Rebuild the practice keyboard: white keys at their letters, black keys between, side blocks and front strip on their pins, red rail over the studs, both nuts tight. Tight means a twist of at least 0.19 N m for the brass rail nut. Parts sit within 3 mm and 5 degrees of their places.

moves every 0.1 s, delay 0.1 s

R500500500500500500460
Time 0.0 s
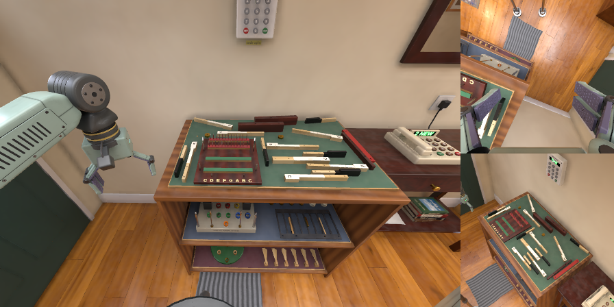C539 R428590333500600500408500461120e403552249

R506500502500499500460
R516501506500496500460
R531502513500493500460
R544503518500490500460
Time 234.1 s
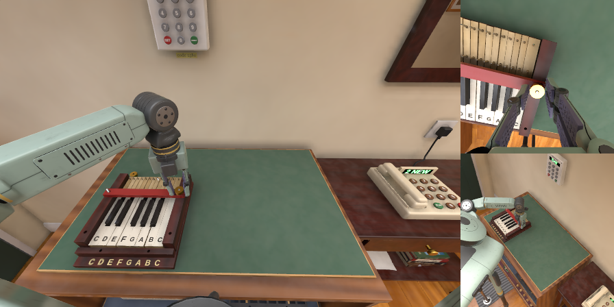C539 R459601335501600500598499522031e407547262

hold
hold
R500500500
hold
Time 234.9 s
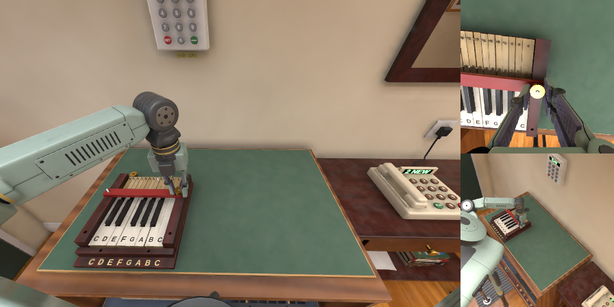C539 R459601335500600500600500490024e405552263

R500500500500550500500e497516506
R500500500500551500500e499506502
R500500500500551500500
R500500500500552500500e500499500
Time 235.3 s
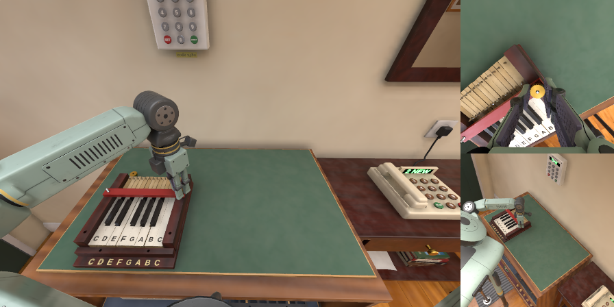C539 R459601335500600500566500425024e404556265

R500500500500552499500
R500500500500551499500e500498499
R500500500500550500500e501497500
R500500500501546500500e500503501
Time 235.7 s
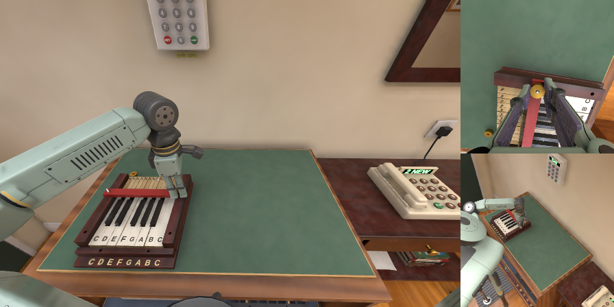C539 R460601335501600500494500400024e405556265

R500500500500540500500e501496499
R500500500500534500500
R500500500501529500500
R500500500500525500500e499507503
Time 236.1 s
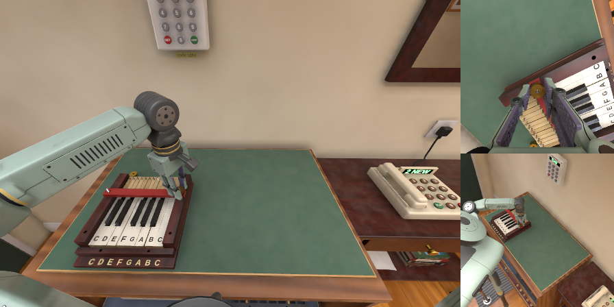C539 R460601335500600500442500419025e404557265

R500500500500521500500e500500500
R500500500500516500500e502490497
R500500500500512500500e502488496
R500500501500509500500
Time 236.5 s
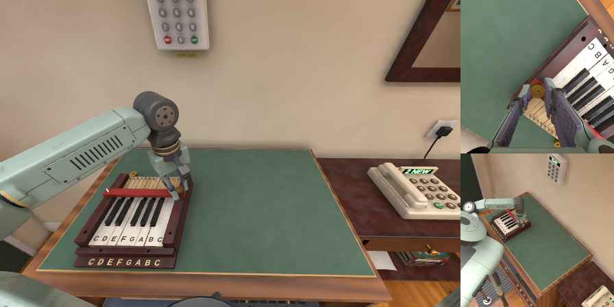C539 R460601335500600500422500438024e405554265

R500500501500507500500
R500500501500506500500
R500500501500505500500
hold
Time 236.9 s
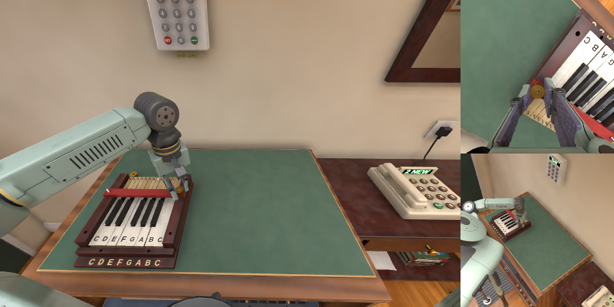C539 R460601335500600499416500445024e405555265

hold
R500500501501500500514
R500500501501500500507
hold
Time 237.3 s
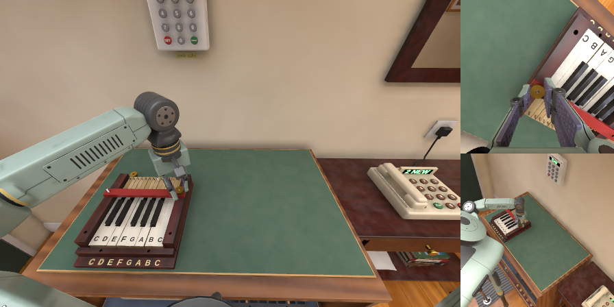C539 R460601335500600500415500447028e405555265

hold
hold
hold
R500500500500500500469
hold
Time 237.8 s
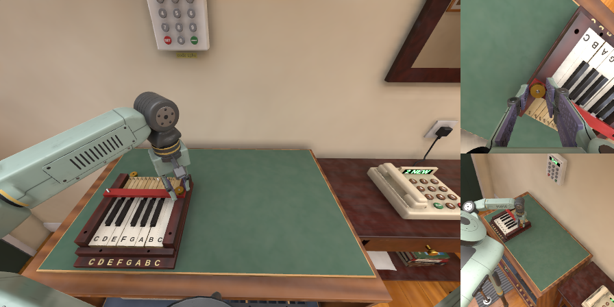C539 R460601335500600500415500447030e405555265

hold
hold
hold
hold
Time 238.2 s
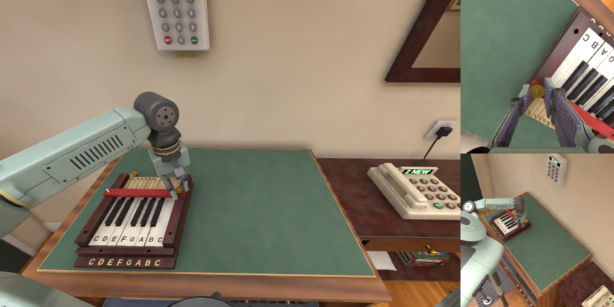C539 R460601335500600500415500447024e405555265

R500500500500506500500
R500500500500518500500
R500500500500526500500e500502501
R500500500500525500500e502491497
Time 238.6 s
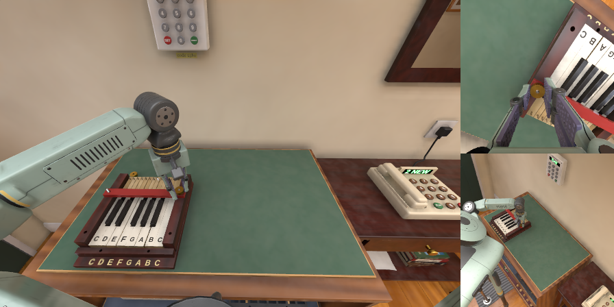C539 R460601335500600500408500462025e404556265

R500500500500520500500
R500500500500516500500
R500500500500512500500
R500500501500510500500
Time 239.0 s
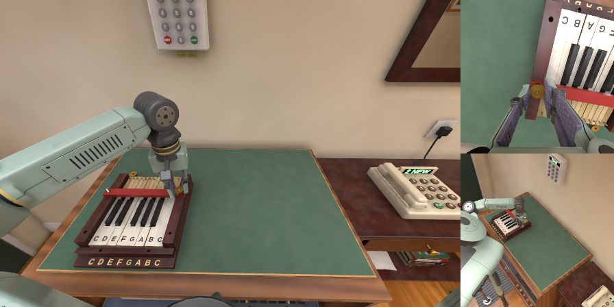C539 R460601335500600500401500488024e405556265

R500500501500508500500
R500500501501506500500
R500500501501504500500
hold
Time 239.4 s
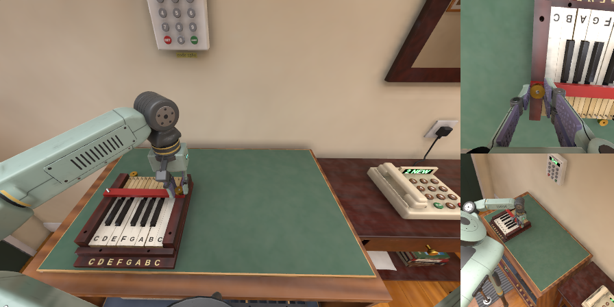C539 R460601335500600500400500498024e404557265

R500500501500501500500
hold
hold
R500500501500513500500
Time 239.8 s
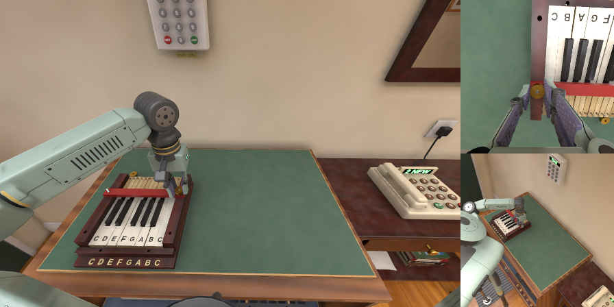C539 R460601335500600500400500500024e404557266

R500500501500525500500
R500500500500525500500
R500500500501521499500
R500500500500516499500
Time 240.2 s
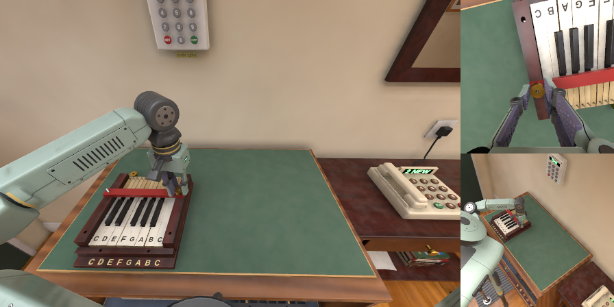C539 R460601335500600500404500529025e404561267

R500500500500513500500e500501501
R500500500500510500500
R500500501500508500500
R500500501500507500500
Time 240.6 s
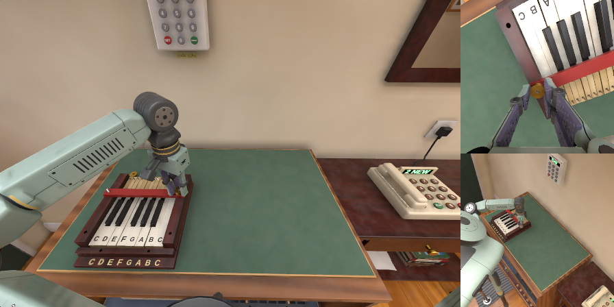C539 R459601335501600500411501545024e404562267

R500500501501506500500
hold
hold
R500500501500500500515
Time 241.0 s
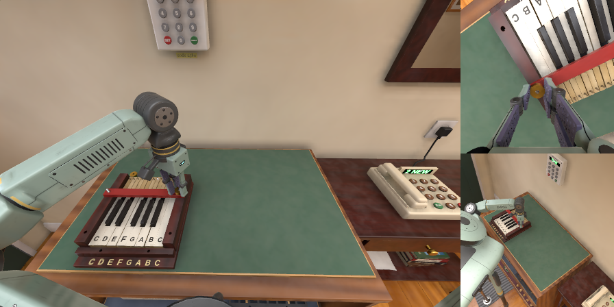C539 R460601335501600500414501551024e404563267

R500500501500500500507
hold
hold
hold
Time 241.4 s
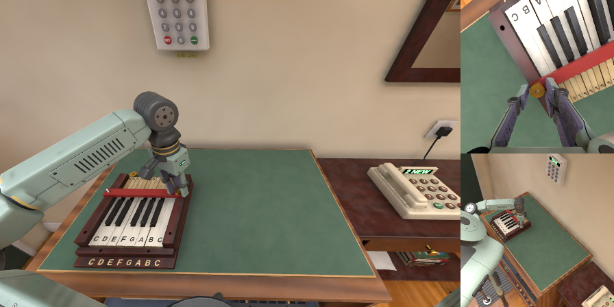C539 R460601335501600500414501551031e404562268

hold
R500490500500500500503
R499482500500498500500
R495484503500488500500
R489491507500477500500
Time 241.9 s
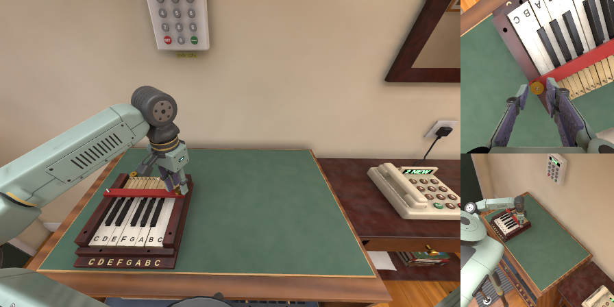C539 R459596335501600500412500548034e404559267

R483496511500467500500
R480499512500460500500
R479500513500457500500
R479500513500457500500e504485496
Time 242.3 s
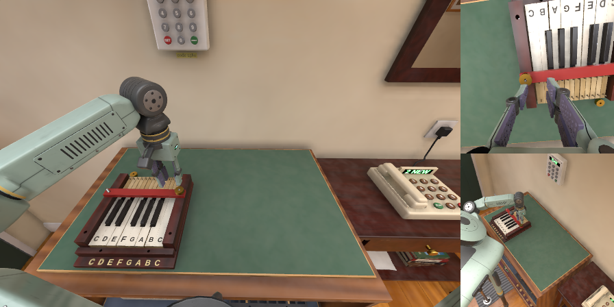C539 R452595340501600500400501498034e405554265

R479500513500457501500e505484498
R479500513500458501500e504486498
R479501513500458500500e504488499
R479502513500458500500
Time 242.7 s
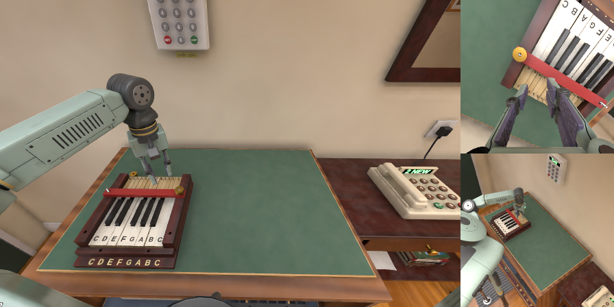C539 R443595346500600499422500438034e407548265

R479502513500457501500
R479501513500457501500
R480502513501458500500
R479502513501457501500e501501506
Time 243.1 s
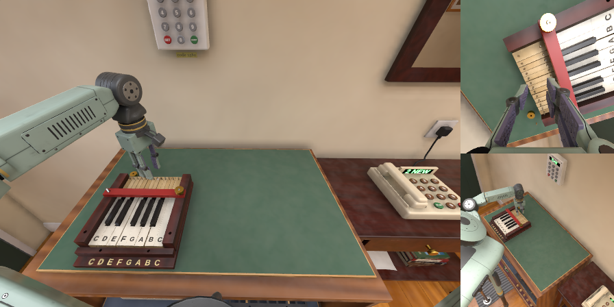C539 R435595351500600499467499406034e408545266

R480502513500458501500e500506508
R480503513500458500500e501502508
R479503513500458501500
R478503513500457501500
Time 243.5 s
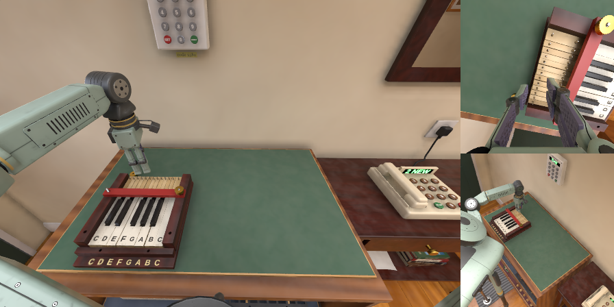C539 R424597357501600499538499408034e409545270

R479504513501458501500
R480504513501458501500e500509510
R480504513500457500500e500511512
R479505513500458500500e503504512
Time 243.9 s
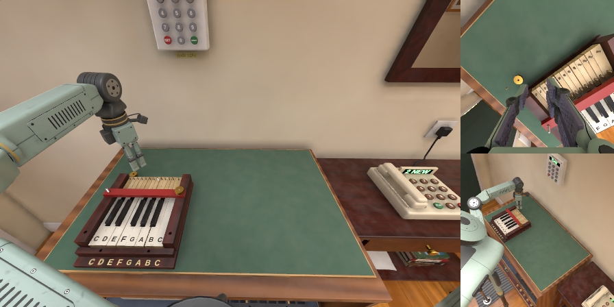C539 R415598363500600500586499449034e410547274

R480505513500460501500
R484506510500465501500
R489509507500476501500
R494511504501488501500
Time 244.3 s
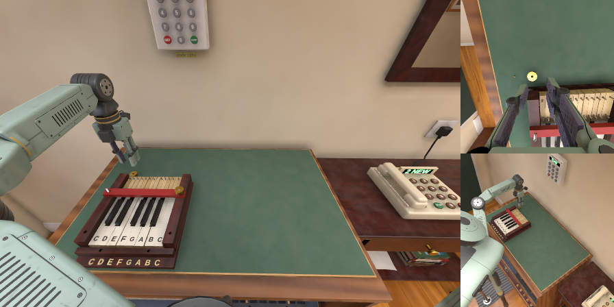C539 R407601368501600499600499503034e412547279

R498508501501495500500
hold
hold
hold
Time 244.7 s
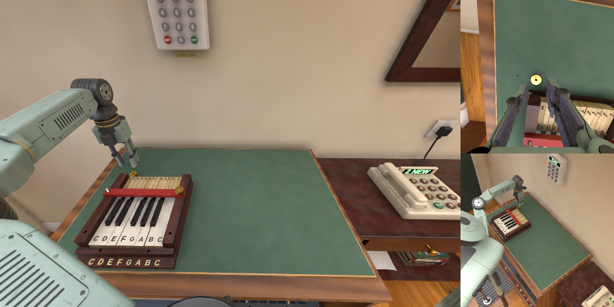C539 R406603369501600500599499510034e412548279

hold
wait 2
R499510501
R498522500
R498531500
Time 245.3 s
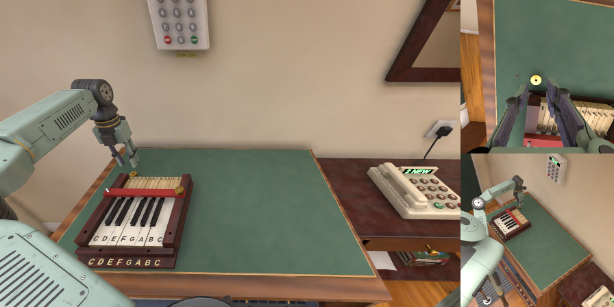C539 R406606369501600500600499510034e411550279

R498532500500500501500
R500525500
R500514500
R500505500
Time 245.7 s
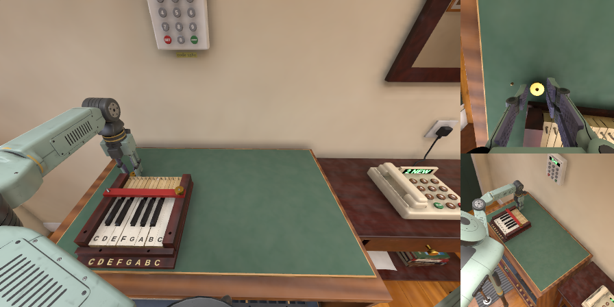C539 R406618369500600500600500510034e409555279

hold
R500500500
R500500500500500500466
hold
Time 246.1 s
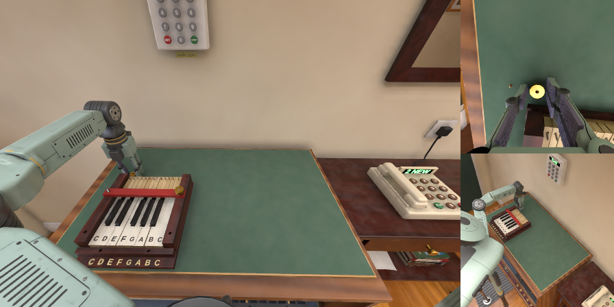C539 R406619369500600500600500510033e409555279

hold
hold
hold
hold
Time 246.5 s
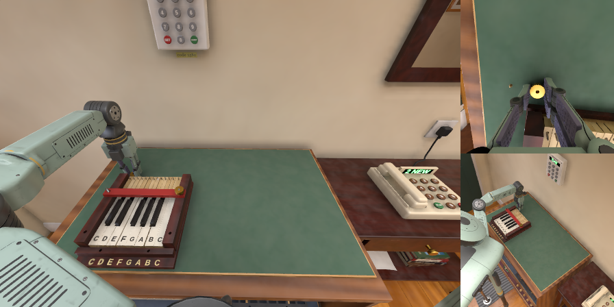C539 R406619369500600500600500510024e409555279

hold
hold
R500490500
R500478500
R500467500
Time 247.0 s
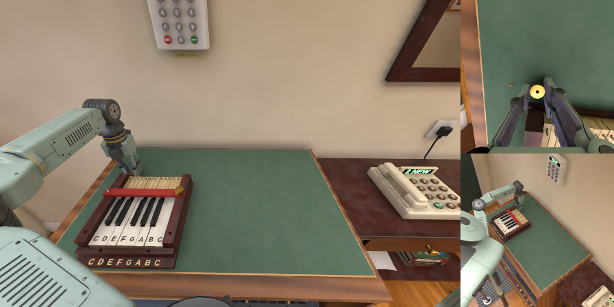C539 R406614369500600500600500510024e410553279

R500461499500499500500
R500469496500491500500
R500480492500482500500
R500488487499472500500e499493489
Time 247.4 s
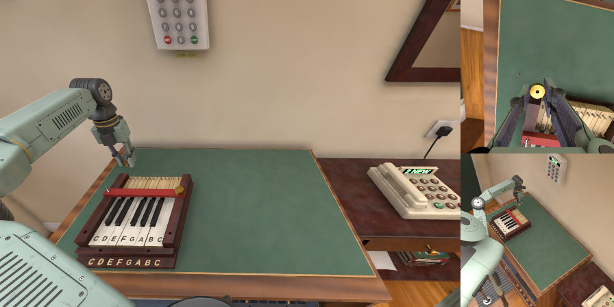C539 R406601367500600500597500523024e412546277

R499490484500463500500e495498486
R500491483500460500500e496496484
R500492483500460499500e496497484
R500493483500459499500e495500484
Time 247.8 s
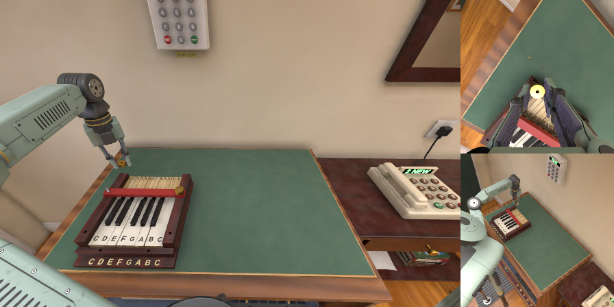C539 R406597360500600500569500572024e410544270

R499494482499459500500e497496484
R500494482499459500500e496499484
R500494483500459500500e496500484
R500495483500459500500e498496483
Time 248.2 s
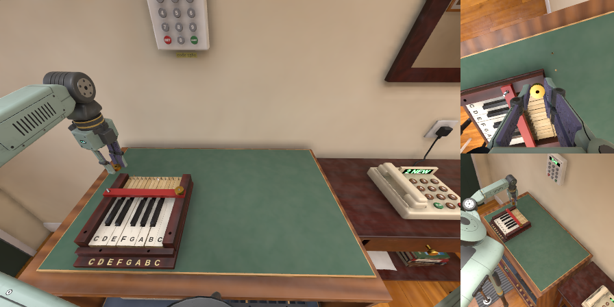C539 R406595353500600500522500598024e408544265

R500495483500459500500e497500484
R500495483500460500500e497501484
R500497482499459499500
R500497482499458499500e499498484
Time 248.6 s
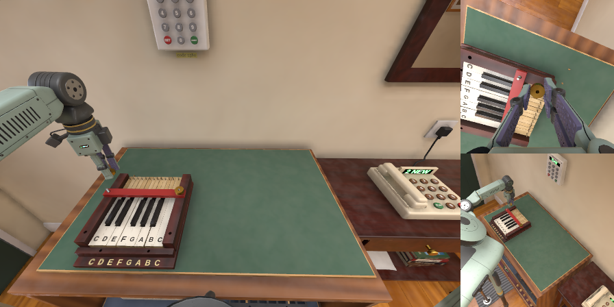C539 R405593346499600500461499592024e407544257

R500497483500460500500e498502484
R500499484500462500500
R500501486500466500500
R500504490500476500500
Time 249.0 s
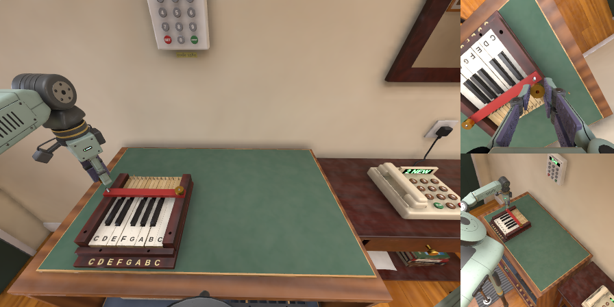C539 R405592338499600500414499550024e407541248

R500507494500487499500
R500506498499495499500
R500503500
hold
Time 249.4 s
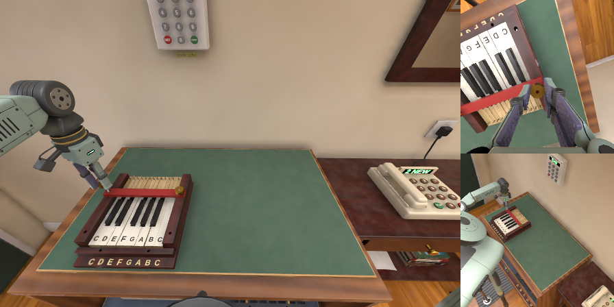C539 R406595336500600499408501539024e407541247

R500500500
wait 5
R500501499501500500500
R500502499
R500504499
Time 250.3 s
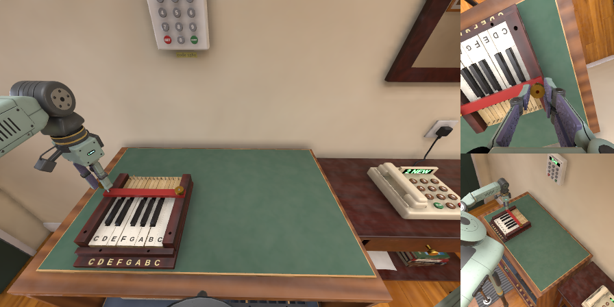C539 R405595336500600500408500539024e407541246

R500505500
R500507500
R500507500
R500507500
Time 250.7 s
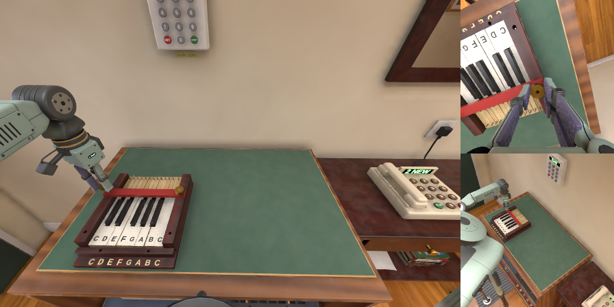C539 R405597336500600500408500540024e407542246

R500505500
R500504500
R500503500
hold
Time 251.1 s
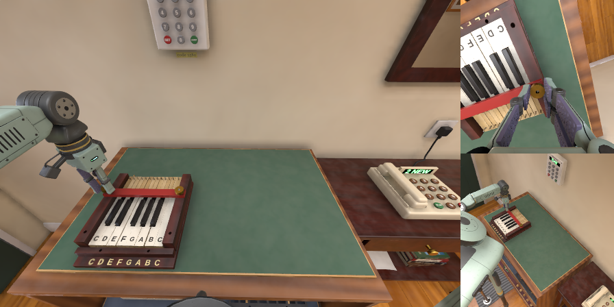C539 R405600336500600500408500540024e406543246

hold
hold
R500500500500523501500
R500500500500545501500
R500500500500553500500
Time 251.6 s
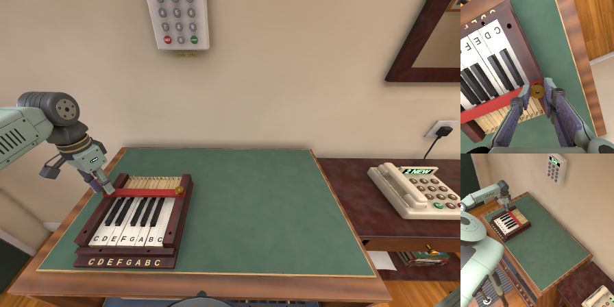C539 R405600336500600500420500560024e405545246

R500500500500555500500e493519502
R500500500500554500500
R500500500500553500500
R500500500500555500500
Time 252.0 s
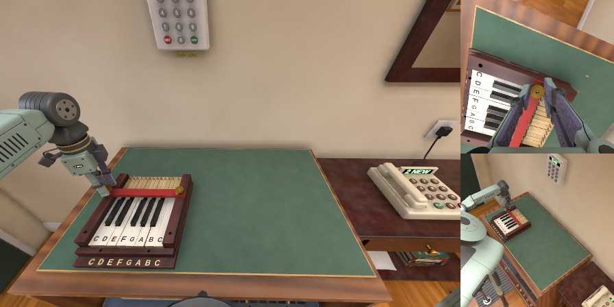C539 R405600336500600500488500599024e403552247

R500500500500555500500
R500500500500555500500
R500500500500554500500e499504501
R500500500500554500500e501497500
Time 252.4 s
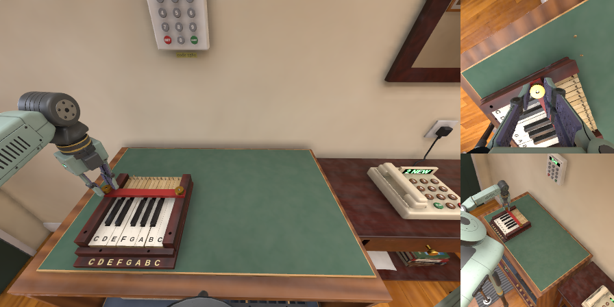C539 R405600336500600500557500582024e402556247

R500500500500555500500
R500500500500555500500e499504501
R500500500500553500500e501496500
R500500500500554500500
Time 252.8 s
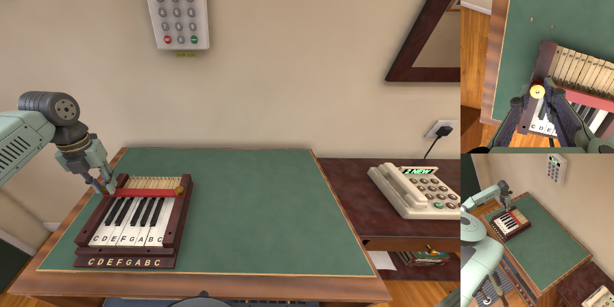C539 R405600336500600500599500515024e402557248

R500500500500555500500
R500500500500555500500e501496500
R500500500500555500500
R500500500500554500500
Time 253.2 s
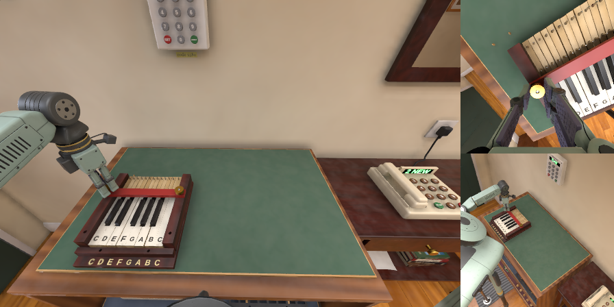C539 R405600337500600500572500431024e402556248

R501500500500555500500e500499500
R501500500500555500500e502492498
R500500500500553500500
R500500500500554500500e499505500
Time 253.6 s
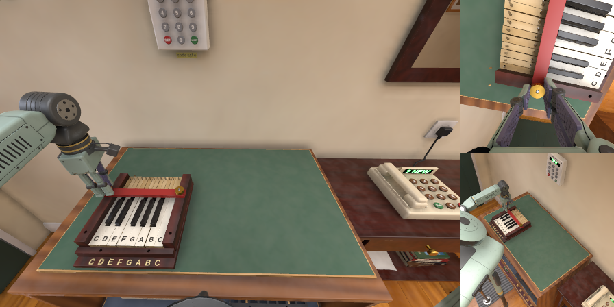C539 R405600336500600500499500400024e402556248

R500500500500555500500e501496499
R500500500500554500500
R500500500500554500500
R500500500500555500500
